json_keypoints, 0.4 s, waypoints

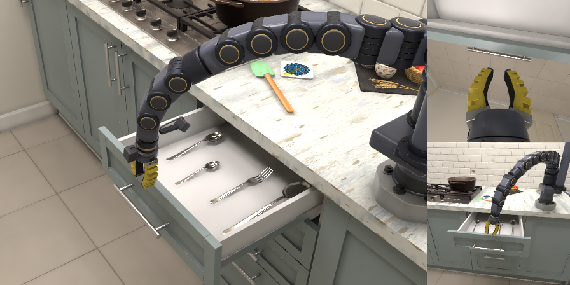R 375 424 155, 19 3 -98, -98 0 -19, 22. Camera -383 832 875, 63 -50 -60, -60 -80 3
{"arm": {"points": [351.6, 420.0, 272.3, 395.3, 423.5, 158.6, 354.3, 423.6, 150.5]}}

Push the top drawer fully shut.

{"arm": {"points": [321.1, 469.6, 217.7, 369.2, 469.6, 106.0, 330.4, 469.3, 96.4]}}
